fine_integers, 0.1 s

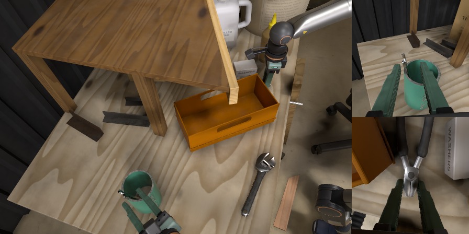R 514 -329 12, 5 2 -100, 24 -97 0, 24. L 752 237 167, 82 -47 -33, -46 -88 12, 34. Camera 519 357 797, 28 -49 -83, -94 -33 -12
51380,-32902,1247,-31088,-3786,-828,2449,75183,23679,16717,22518,-4532,15456,3430

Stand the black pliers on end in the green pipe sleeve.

51423,-32803,2297,-31049,-3827,-816,1865,73461,23645,16903,22116,-5190,15453,3430
